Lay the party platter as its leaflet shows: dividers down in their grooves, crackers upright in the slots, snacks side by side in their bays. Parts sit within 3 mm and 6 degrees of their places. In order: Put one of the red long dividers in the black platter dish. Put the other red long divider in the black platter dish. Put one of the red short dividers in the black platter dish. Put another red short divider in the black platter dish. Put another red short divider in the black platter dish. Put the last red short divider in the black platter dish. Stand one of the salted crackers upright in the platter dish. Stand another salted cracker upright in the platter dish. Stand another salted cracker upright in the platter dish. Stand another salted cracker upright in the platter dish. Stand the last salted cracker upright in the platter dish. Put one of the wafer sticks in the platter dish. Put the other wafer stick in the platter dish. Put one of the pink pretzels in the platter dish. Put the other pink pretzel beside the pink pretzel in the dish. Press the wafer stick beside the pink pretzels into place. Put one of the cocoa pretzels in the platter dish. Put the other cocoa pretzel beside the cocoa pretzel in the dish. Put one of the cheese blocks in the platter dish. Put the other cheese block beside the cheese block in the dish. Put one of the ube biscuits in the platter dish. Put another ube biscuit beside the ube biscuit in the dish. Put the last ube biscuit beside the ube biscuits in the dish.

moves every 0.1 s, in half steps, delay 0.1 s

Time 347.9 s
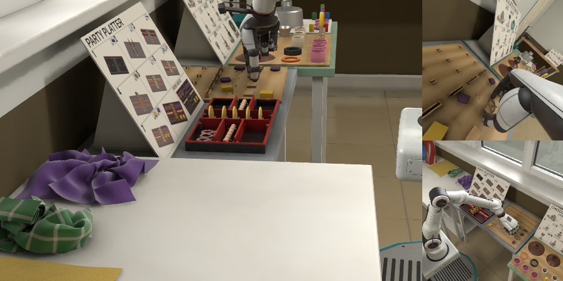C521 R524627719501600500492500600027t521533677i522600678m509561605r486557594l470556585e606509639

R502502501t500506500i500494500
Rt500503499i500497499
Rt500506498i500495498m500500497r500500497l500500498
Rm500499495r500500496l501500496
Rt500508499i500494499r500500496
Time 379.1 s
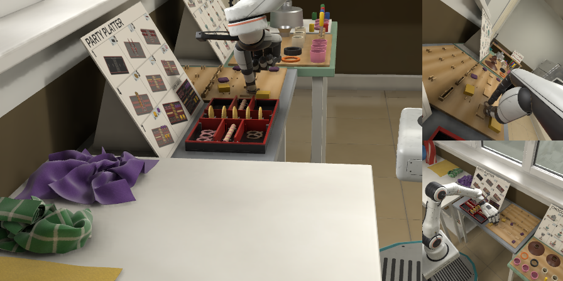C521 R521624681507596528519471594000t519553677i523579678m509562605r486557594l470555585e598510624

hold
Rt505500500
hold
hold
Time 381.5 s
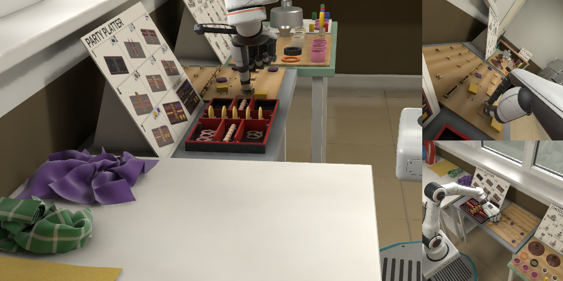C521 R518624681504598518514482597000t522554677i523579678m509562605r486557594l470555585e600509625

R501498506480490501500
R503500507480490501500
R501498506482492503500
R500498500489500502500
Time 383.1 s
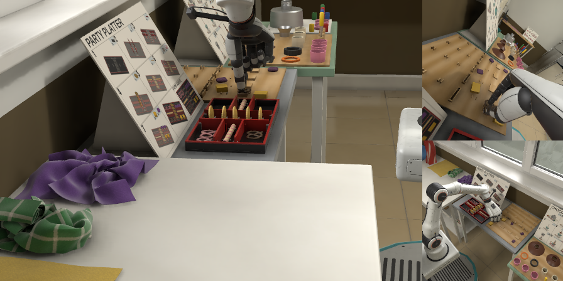C521 R515623679501600500527500596000t522555677i523579678m509562605r486557594l470555585e600510627

R503486499500494500500
R503492499
hold
R500498500
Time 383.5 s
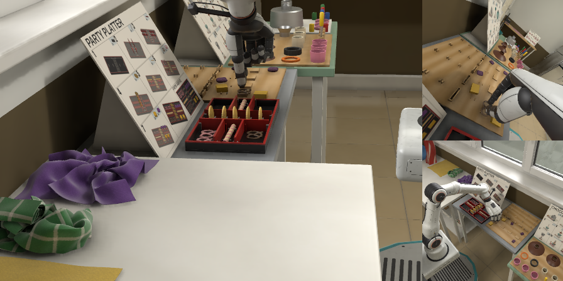C521 R516621678501600500524500597000t522555677i523579678m509562605r486557594l470555585e602509627

hold
hold
hold
R502498501500492500500t500494500i499506500
R502496501500486500500t499488500i498511500
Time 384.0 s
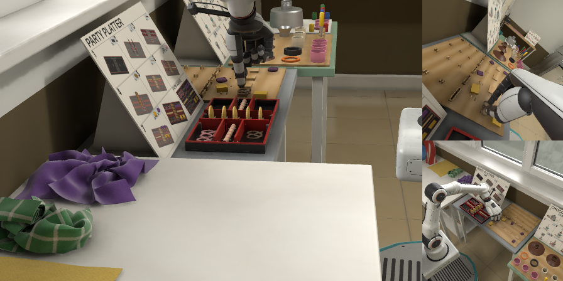C521 R515621678501600500524500597000t522555677i523579678m509562605r486557594l470555585e602509627

R502496501499478502500t499484500i498516500
R500496500499472502500t500482500i499518500
R502496501499472502500t501485500i500515500
R502496501500476500500i500509500
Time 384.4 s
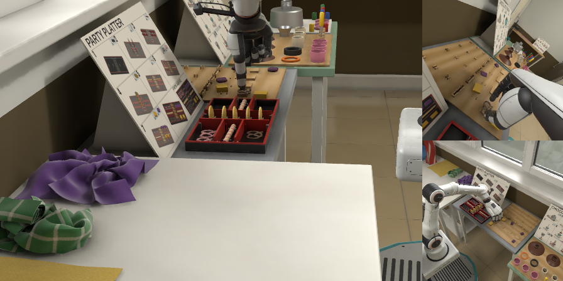C521 R515621679501600500508500600018t521539677i522594678m509562605r486557594l470555585e606507627

R502496501500482500500t500496500
R503498499501488503500
R502498501501492503500
R502498501500494500500
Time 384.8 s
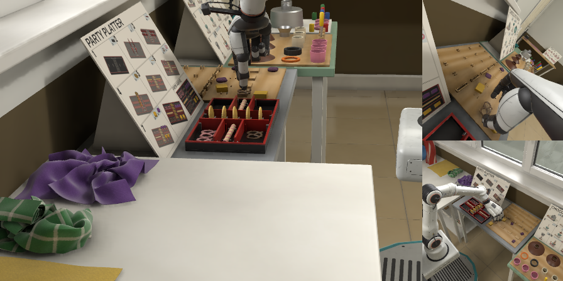C521 R515620679501600500493500600032t521529677i522603678m509562605r486557594l470555585e610506626

R500498500
hold
hold
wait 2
R503514499
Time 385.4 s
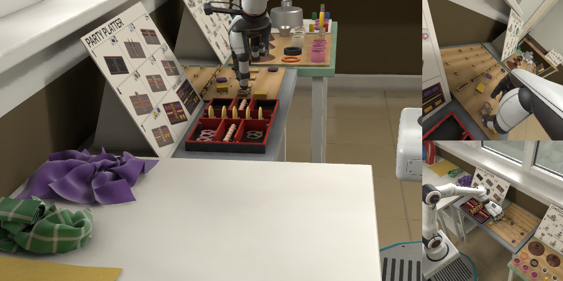C521 R515620679501600500491500600032t521529677i522603678m509562605r486557594l470555585e611506626

R504530500
R504532500
R503522499
R503512499
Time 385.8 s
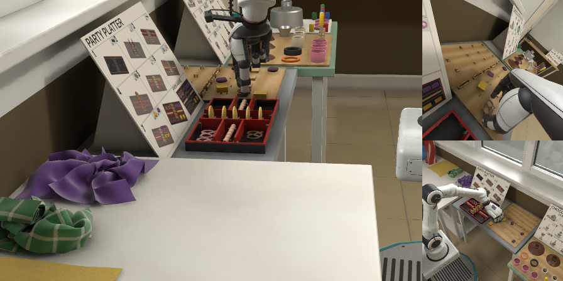C521 R515625679501600500491500600032t521529677i522603678m509562605r486557594l470555585e609506627

hold
hold
Rt500504500i500498500
R502500501t500506500i500495500
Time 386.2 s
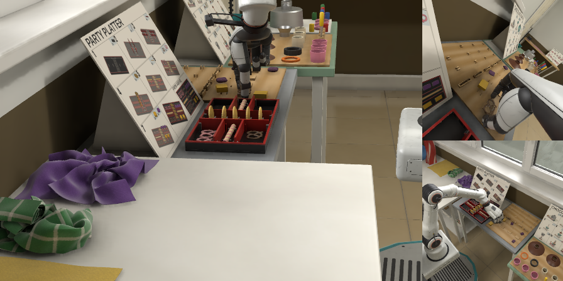C521 R515627679501600500491500600031t521529677i522603678m509562605r486557594l470555585e608507627

Rt500506500
Rt500505500i500495500
Rt500504500i500495500
Rt500501499i500497499
R501502498t500504499i500495499m500500497r499501497l500500497
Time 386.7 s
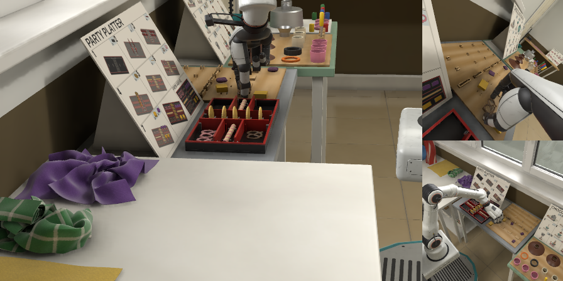C521 R515627679501600500491500600024t522536677i522600678m509561605r486557594l470555585e608507627

Rm500499495r500500496l500500496
Rt500505499i500495499r500500496
R502500501m500500495r500500496l501501496
R502498501i501494499m500500496r500500496
Rm500500496r500501496l501501497
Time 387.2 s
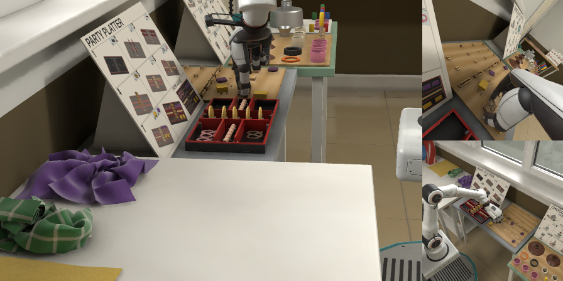C521 R515627679501600500491500600022t521536676i521599678m509561600r486557589l470556580e608507627

R501494498m500501497l500501497
R501488498
R501478498i500496499m500502498r499502498
R501458491
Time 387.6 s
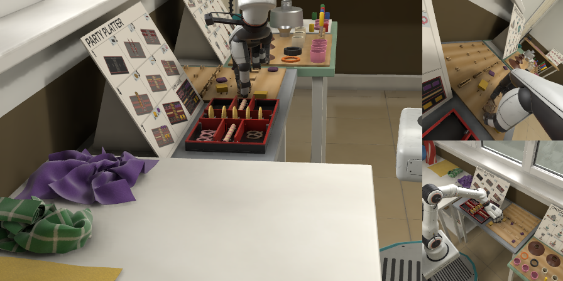C521 R515626679501600500491500600023t521536676i522598678m509562595r486557585l470557577e609507627

R500442478
R494442446502500501500
R488456419504502500500
R486476400506502499500
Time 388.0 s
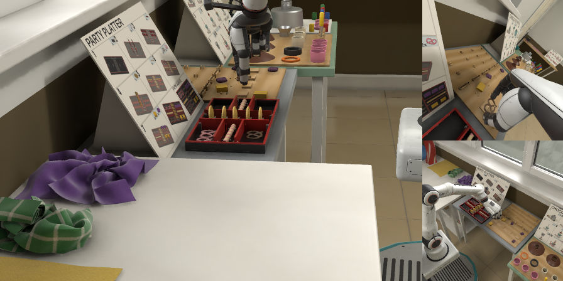C521 R515615673500600500491500600024t521536676i521599678m509563594r486559584l470558576e614505624

R486494393504502498500
R488502390502504497500
R492502390501504498500
R499502390501502498500
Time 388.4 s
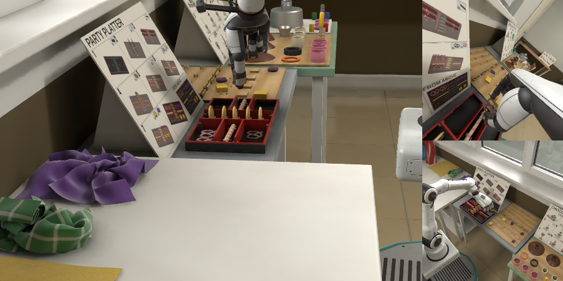C521 R511612650501600505493495600024t521536676i521599678m509563594r486559584l470558576e612505619

R504502391501502498500
R508502391501502498500
R512500393501502498500
R516502394501502498500
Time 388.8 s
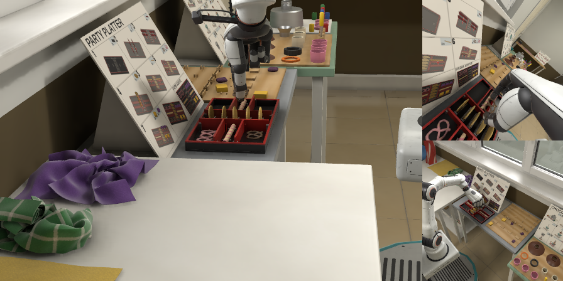C521 R512612627501600508496492600024t521536676i521599678m509563594r486559584l470558576e608507613

R518506395501502498500
R518520405501502498500
R515534417
R510544440498500499500
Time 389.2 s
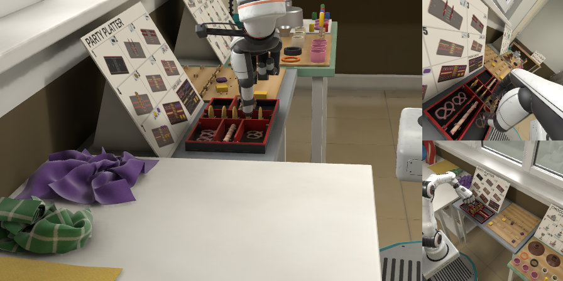C521 R515614604501599511497489599024t521536676i521599678m509563594r486559584l470558576e604509605

R504544460498500499500
R503528481
hold
R502498501
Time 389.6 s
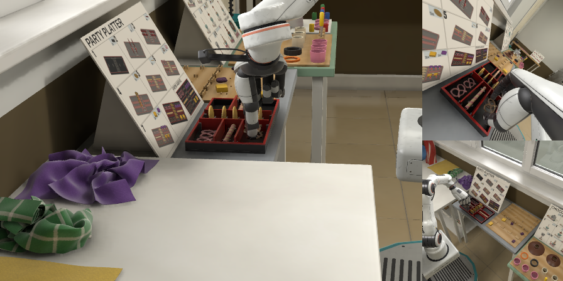C521 R516623594502599512498488599024t521536676i521599678m509563594r486559584l470558576e599513599

hold
hold
R503504502494500501500
R503508502491498503500
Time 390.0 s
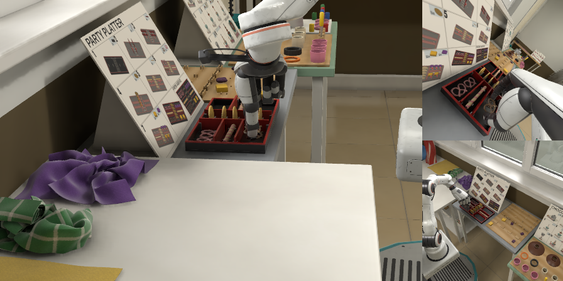C521 R516623594502599511497489599024t521536676i521599678m509563594r486559584l470558576e599512600

R503512502492498502500
R502512501494500501500
R502508501
hold
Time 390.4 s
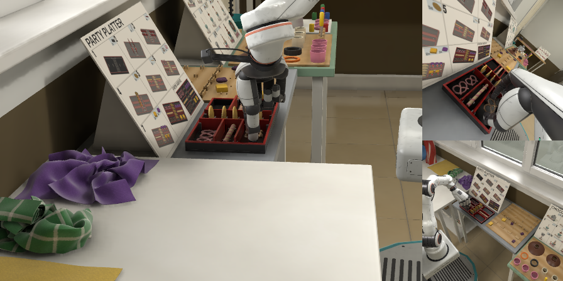C521 R516625594501600506497494600024t521536676i521599678m509563594r486559584l470558576e600512601

hold
Rt500503500i501496500
Rt500501500i500499500
Rt500499500i500501500
Rt500499500i500502500
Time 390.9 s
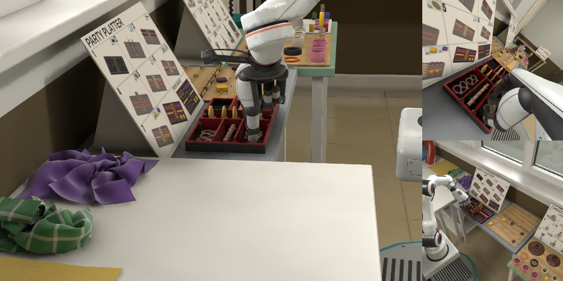C521 R516626594501600506497494600024t521535677i522599678m509563594r486559584l470558576e600512601

Rt500499500
hold
R502498501502500501500t500498500m500500501r500500501l500500501
R502494501504506500500m500499506r500500503l501498503
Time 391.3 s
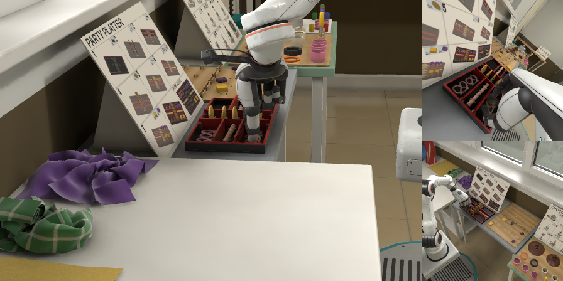C521 R516626594501600506497494600026t521534677i522600678m509563594r486559584l470558576e600512601

R503492499508514498500t500498500m500499508r500501505l501497504
R501490498511522498500m499499508r500501505l501498504
R501492498514526500500r500500503l501499503
R500492500514524500500t500499500m500500503r500500503l500500503
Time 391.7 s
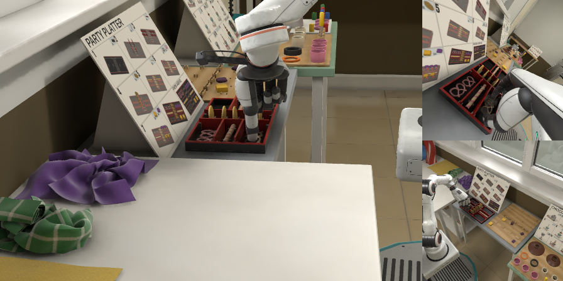C521 R516624594502599511507489599028t521532677i522601678m509562602r486559589l470555580e597514599

R500494500511520498500m500500502r500499502
R500496500508516498500r500499502l500500502
R502498501506510499500l500501502
R502498501504506498500r500499501
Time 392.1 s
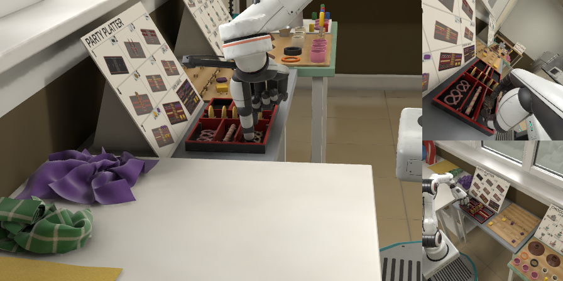C521 R516623594505598519522480596028t521532677i522601678m509561605r486559592l469555583e591519595

R502498501503504499500r500499502
Rl501500500
hold
hold
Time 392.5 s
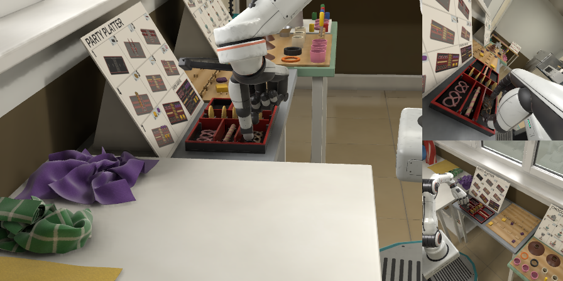C521 R516623594506598521525478594028t521532677i522601678m509561605r486557594l470555585e589520594

R502498501500502500500
hold
R502498501500500500500
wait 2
Rt500505500i499495500
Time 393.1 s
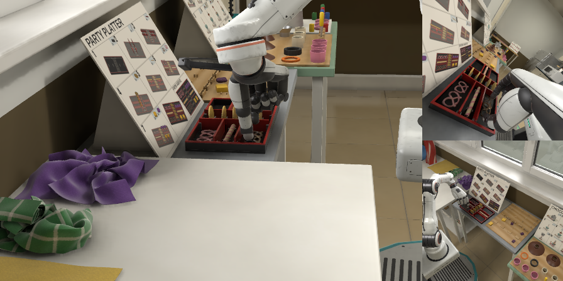C521 R516623594506598521525478594028t521532677i522601678m509561605r486557594l470555585e589520594

hold
Ri500495500
Rt500504500i500494500
Rt500504500i500494500
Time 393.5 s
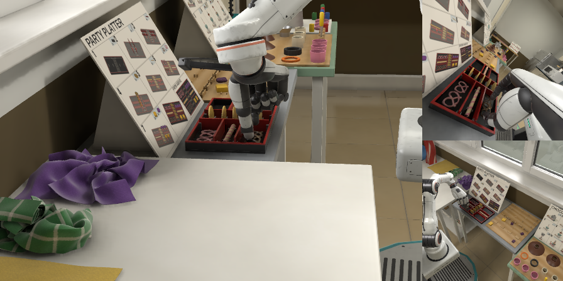C521 R516623594506598521525478594021t521536676i521597678m509561605r486557594l470555585e589520594

Ri500494500
Rt500504500i500494500
Rt500504500i500494500
Rt500504500i500494500
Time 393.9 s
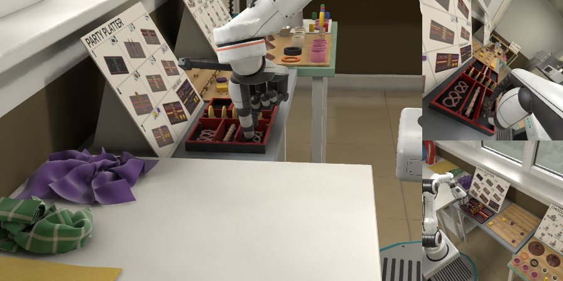C521 R516623594506598521525478594013t521541677i522590678m509561605r486557594l470555585e589520594

Rt500504500i501494500
Rt500504500i501494500m500500501
Rt500504500i501494500
Rt500504500
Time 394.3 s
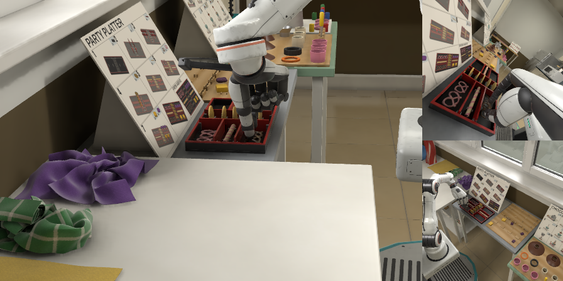C521 R516623594506598521525478594005t522546677i523582679m509561605r486557594l470555585e589520594

Rt500504500
Rt500504500
Rt500505500
Rt500502499i500497499
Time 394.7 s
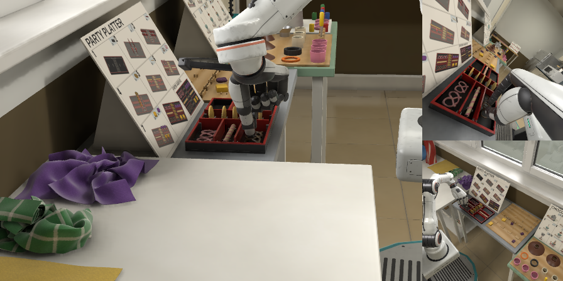C521 R516623594506598521525478594000t522551677i523579679m509561606r486557594l470555585e589520594

Rt500506498i501493497m500500497r500500497l500500498
R500504500500498500500t500501500i500501500m500501500r499500500l501500500
R499516497500494500500l500500501
R500520493i499504501m500500502r500500501l500500501
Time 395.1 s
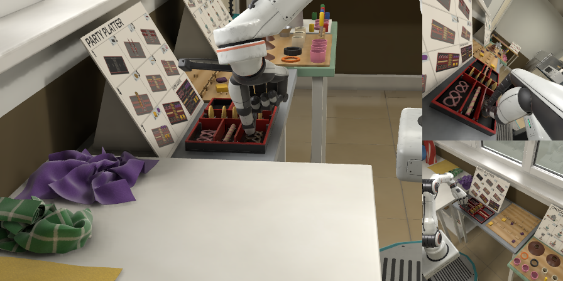C521 R516624594506598521524478594000t522555676i523577677m509562604r486557593l470555584e589520594

R501512491499502502500
R499504490499506502500
R499500487500508500500
R499500487497508501500
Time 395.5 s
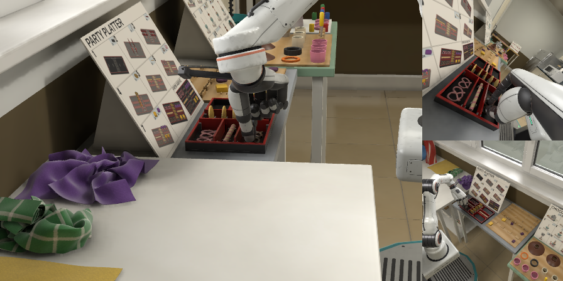C521 R516626592506598521526478594000t522554676i523579678m509562606r486557594l470555585e587522592

R498500492493506503500t500503499i500499499m500500499
R501498498485504505500t500506498i501495498m500500496r500500497l501500497
R503498502477502506500t500509497i501491497m500499495r500500496l501501496
R503498507477500506500t501512496i502489496m500500495r500500496
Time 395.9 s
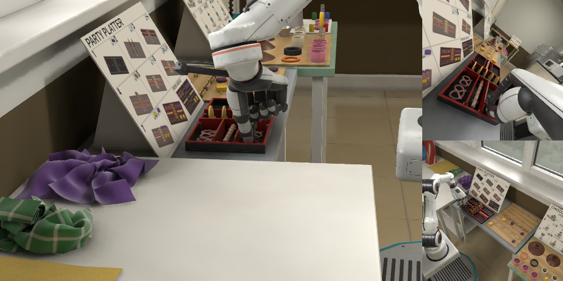C521 R515627590505599514530485594000t522557675i523576677m509562604r486557592l470555583e587522593

R503498507482500505500t499496502i499504502m500500503r500500503l500500503
R502500504488500504500t500501500i500501500m500500503r500500503l500499503
R503500502491500503500t501508498i501494498m500500499r500501499l500500499
R502498504t500498501i499504502m500500502r500500501l500500501
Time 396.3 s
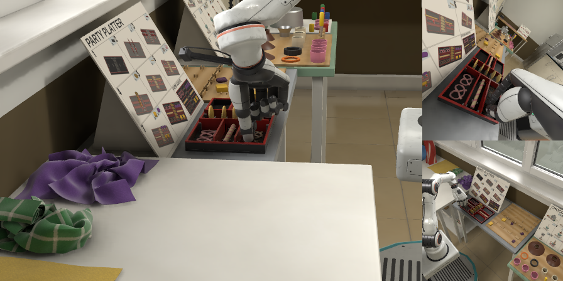C521 R515627590501600502530498595000t521557676i523576677m509561604r486557593l470555584e592517598

R502492504t500496501m500500502
R503486502
R502480501t500498500
R500484500i500499499
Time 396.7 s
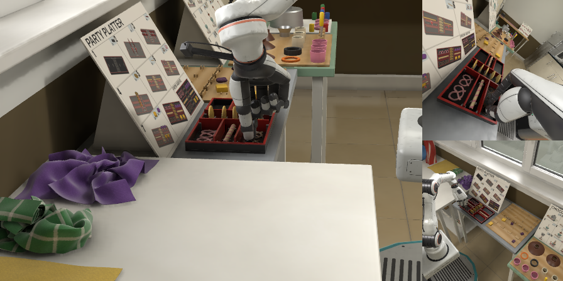C521 R516625590500600500530499595000t521554677i523580679m509561605r486557594l469556585e593516599

hold
hold
R502498501
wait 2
R501500503500494500500
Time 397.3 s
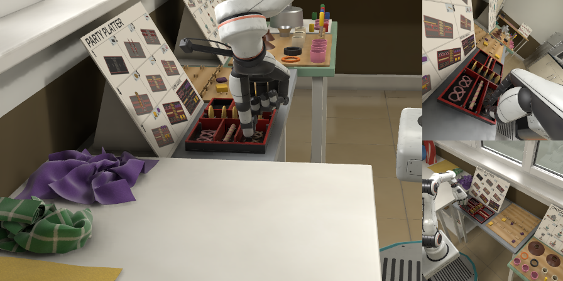C521 R515623590500600501530499595000t521554676i523579678m509562605r486557594l469556585e594516599

R501502503500490500500
R501502503498490499500
R501500503497492501500
R501500503499494502500
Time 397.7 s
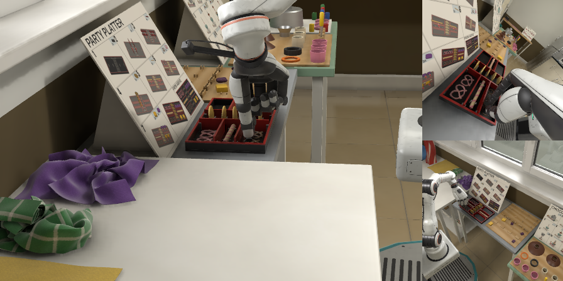C521 R515624590501600500524500597000t521554676i523579678m509562605r486557594l469556585e594515599

R501500503500494500500
hold
hold
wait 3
R502510501
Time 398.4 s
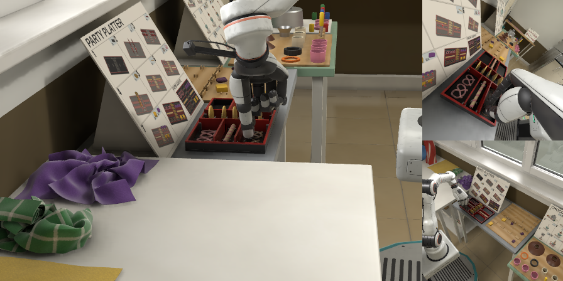C521 R515624591501600500521500598000t521554676i523579678m509562605r486557594l469556585e595514600

R502518501
R503514499502506501500
R504504500501510503500
R503500502499510502500
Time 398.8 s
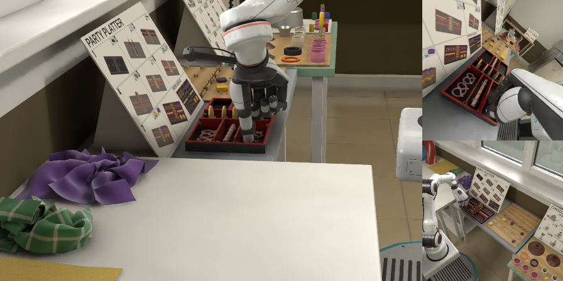C521 R515627590501600500523499597000t521554676i523579678m509562605r486557594l469556585e594515599

R503500502498510499500
R503500502500508500500i500501501
R503498502500506500500
R502494501i500502501
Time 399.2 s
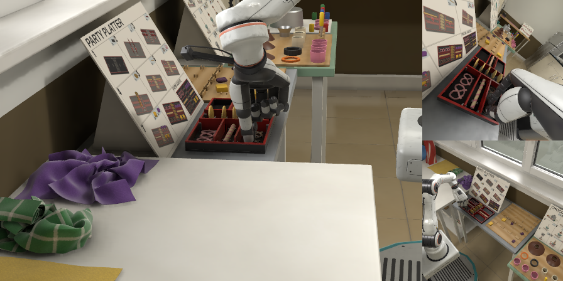C521 R516627591500600500530500595000t521554676i523578678m509562605r486557594l469556585e593516599

R500488500
R502482501
R502480501
Ri500499499
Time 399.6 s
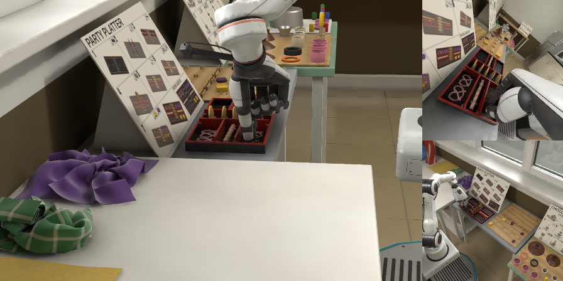C521 R516625590500600500531500595000t521554676i523580679m509562605r486557594l469556585e593516599

hold
R502498501
hold
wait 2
R504486512500498500500
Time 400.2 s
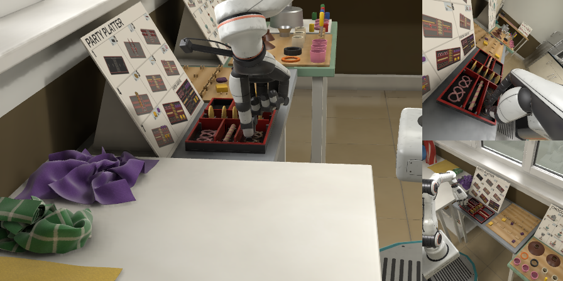C521 R516624590500600500531500595000t521554676i523578678m509562605r486557594l469556585e594515599

R507476526500494500500
R510488540500486500500
R508508546500480500500
R510516544500482500500
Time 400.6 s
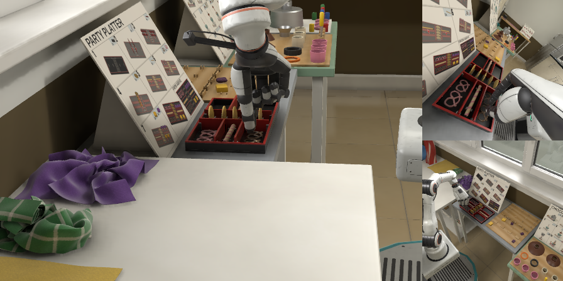C521 R517621595500600500526500597000t521554676i523578678m509562605r486557594l469556585e597513602

R508514536502490501500
R505506522
hold
R503498502500500500500
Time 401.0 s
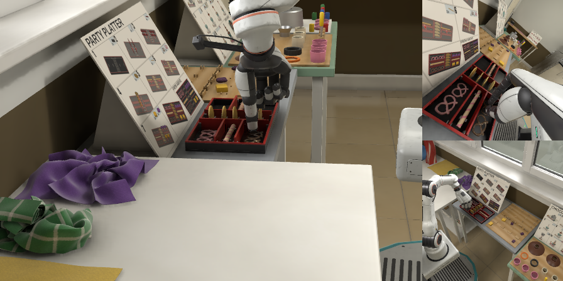C521 R518624603500600500517500599000t521554676i523578678m509562605r486557594l469556585e601511605

R502500501
hold
hold
hold
R502510501500502500500
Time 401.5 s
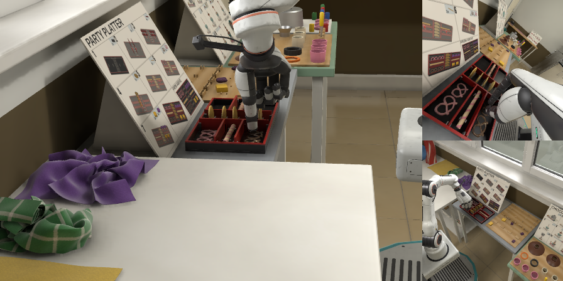C521 R518624603501600500517500599000t521554676i523578678m509562605r486557594l469556585e600511605

R502520501500504500500
R502516501503510499500
R502502501506518499500
R501500498506518499500i500502501
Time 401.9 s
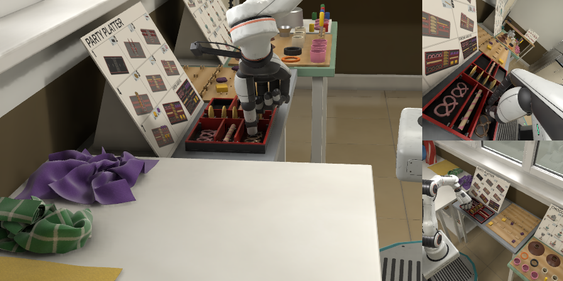C521 R518627603501600502523498597000t521554676i523577677m509562605r486557594l469556585e598512604

R501500498503514499500i499502501
R502500501503510499500
R502498501503506499500
R502492501
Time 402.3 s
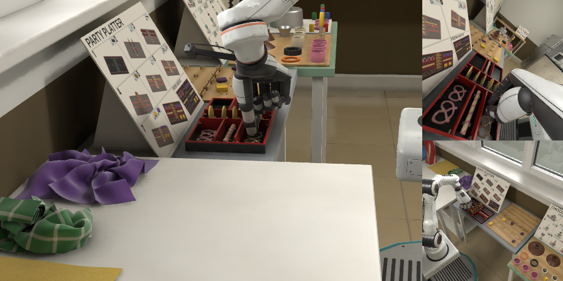C521 R518627603502600505532495595000t521555676i523578678m509562605r486557594l469556585e594514603

R501486503i500502501
R501482503i500501500
R502482501i500500499
Ri500499499
